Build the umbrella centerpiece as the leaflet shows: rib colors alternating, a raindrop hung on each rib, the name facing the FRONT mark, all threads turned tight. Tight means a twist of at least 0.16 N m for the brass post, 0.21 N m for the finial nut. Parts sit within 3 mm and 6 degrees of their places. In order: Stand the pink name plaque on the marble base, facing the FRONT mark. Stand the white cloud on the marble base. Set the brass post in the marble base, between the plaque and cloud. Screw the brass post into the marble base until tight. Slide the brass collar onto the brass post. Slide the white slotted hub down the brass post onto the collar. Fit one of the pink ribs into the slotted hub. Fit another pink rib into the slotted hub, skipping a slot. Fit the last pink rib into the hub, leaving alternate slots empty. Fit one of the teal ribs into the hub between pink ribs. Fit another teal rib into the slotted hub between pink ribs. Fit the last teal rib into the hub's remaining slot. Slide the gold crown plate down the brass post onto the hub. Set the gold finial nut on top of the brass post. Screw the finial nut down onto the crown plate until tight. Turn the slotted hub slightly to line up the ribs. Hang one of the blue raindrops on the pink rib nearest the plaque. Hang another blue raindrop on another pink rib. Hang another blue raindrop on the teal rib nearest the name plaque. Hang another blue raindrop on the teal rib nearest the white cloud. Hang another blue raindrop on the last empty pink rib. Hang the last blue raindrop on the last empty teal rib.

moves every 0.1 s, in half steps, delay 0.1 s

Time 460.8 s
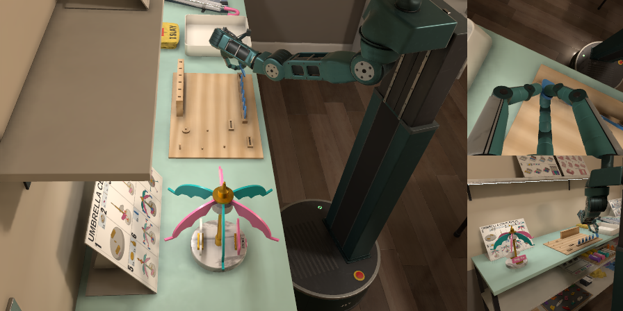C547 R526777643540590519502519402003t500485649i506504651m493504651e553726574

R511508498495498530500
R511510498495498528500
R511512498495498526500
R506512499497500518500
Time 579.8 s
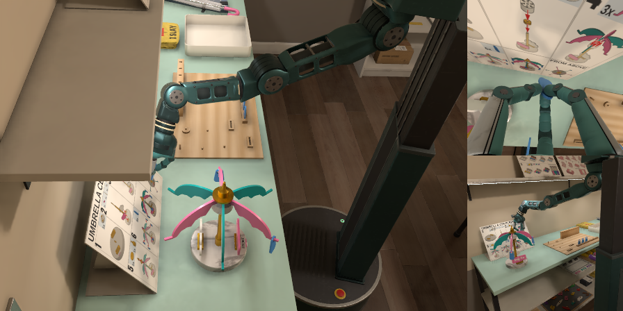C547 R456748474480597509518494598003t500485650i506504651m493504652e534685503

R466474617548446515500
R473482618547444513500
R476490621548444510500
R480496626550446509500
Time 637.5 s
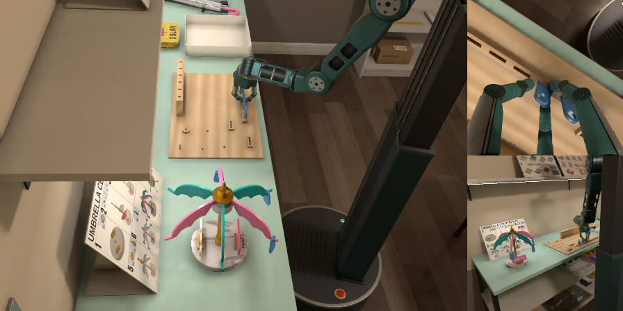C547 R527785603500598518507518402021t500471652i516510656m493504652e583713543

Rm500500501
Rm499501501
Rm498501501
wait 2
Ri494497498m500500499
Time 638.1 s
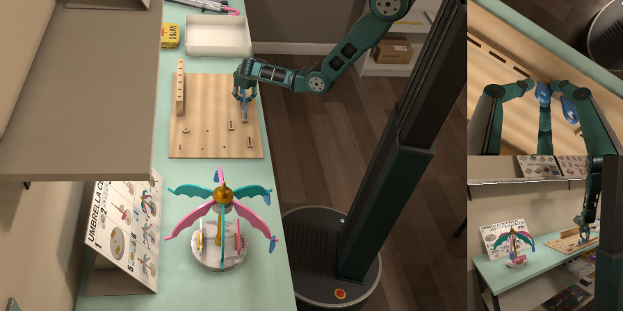C547 R527786603500598518507518402021t500471652i517510656m492504653e584713543

hold
Rm501500500
Ri494497497
hold
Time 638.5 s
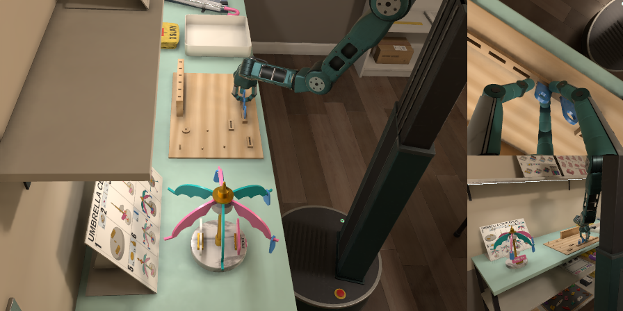C547 R527786603500598518507518402019t500471652i514508655m492504653e584714543

hold
Rm501499499
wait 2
R498488501
R498476501
R499460498i495497498
R502454499500498500500
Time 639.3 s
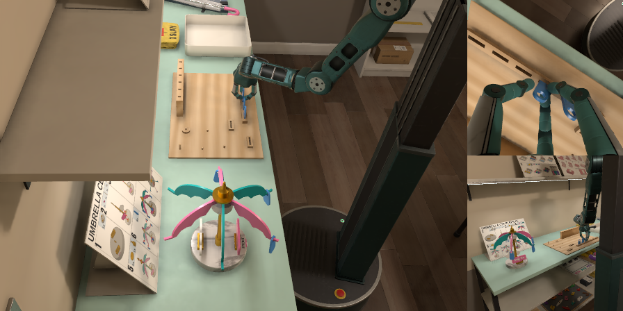C547 R527783603499598519507519402017t500471652i512507654m493504653e584714543

R502456499m502499499
R503468501
R502484499
Rm503498498
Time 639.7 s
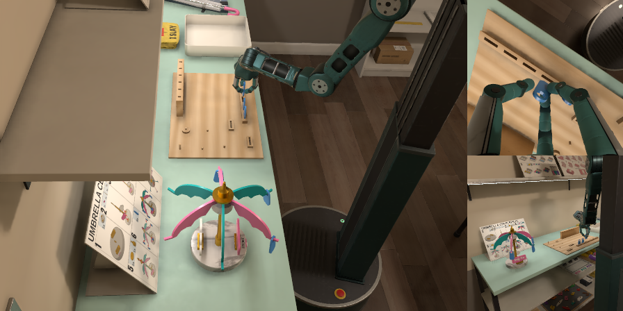C547 R527775603499598519508519402017t500471652i511506654m492504653e586715542

hold
hold
R498498501
Re498506501
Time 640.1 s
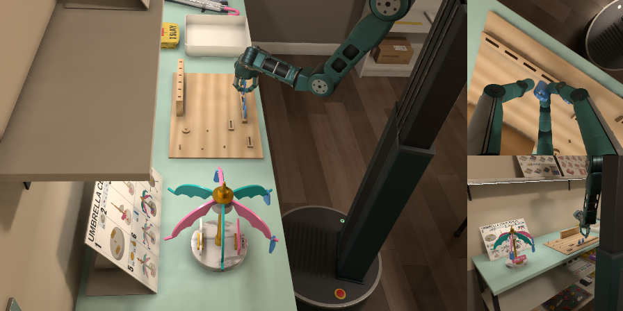C547 R527774603499598518508518402017t500471652i511507654m493504652e586715542

Re500516500
Re502526499
Re502530499
R500498500e500536500
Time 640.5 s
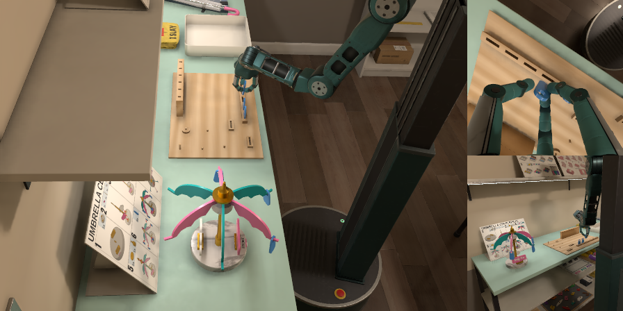C547 R527774603499598519508519402017t500471652i511507654m493504652e586717542

Re498540501
Re498542501
Re496540501
Re495540504
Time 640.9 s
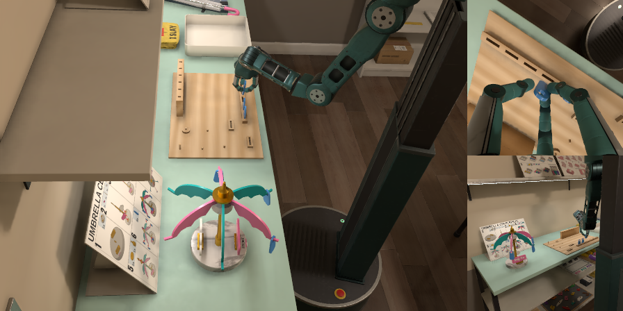C547 R527774603499598519508519402017t500471652i511507654m493504652e586725542

R500500500e495538504
Re495534504
R500500500e495528504
Re495520504
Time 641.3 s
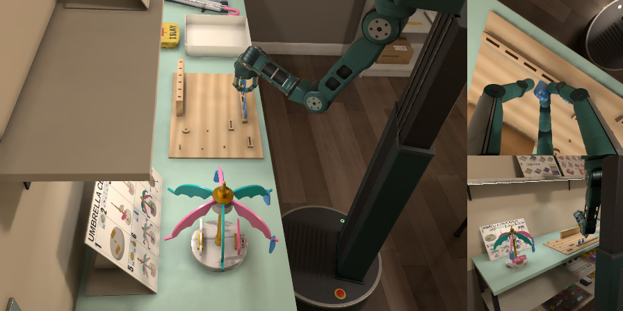C547 R527774603499598519508519402017t500471652i511507654m493504652e585733542

R500502500
Re496506501
hold
R500500500
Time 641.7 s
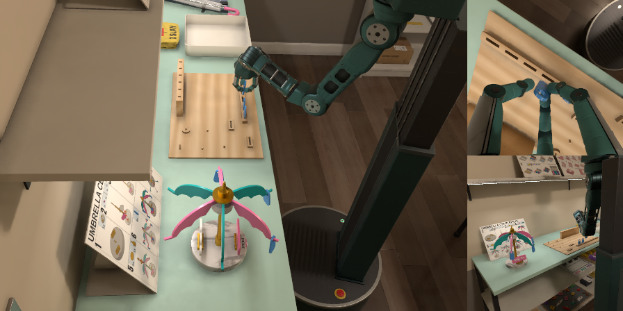C547 R527774603499598518508518402017t500471652i511507654m493504652e585736543

hold
hold
R497488497501502508500
R491476493501506521500
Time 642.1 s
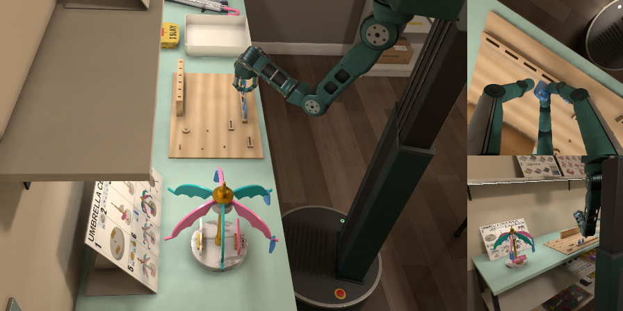C547 R527774603499598519508519402017t500471652i511507654m493504652e585736543

R475466484499514543500
R459464475492522560500
R444464463484528572500
R434468454474532575500
